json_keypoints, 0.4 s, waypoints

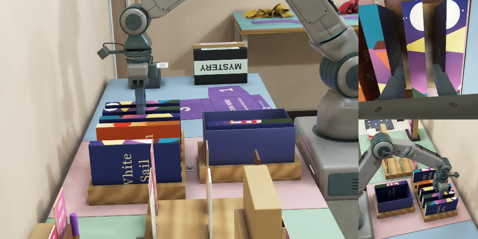R 597 19 942, 0 0 -100, 2 -100 0, 46. Camera 459 1358 1379, 3 -94 -33, -100 -2 -4
{"arm": {"points": [596.3, 19.2, 1061.9, 596.0, 52.2, 942.0, 597.5, -13.4, 941.9]}}

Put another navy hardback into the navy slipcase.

{"arm": {"points": [595.7, 19.8, 1062.0, 596.3, 34.8, 942.0, 597.0, 4.2, 942.1]}}
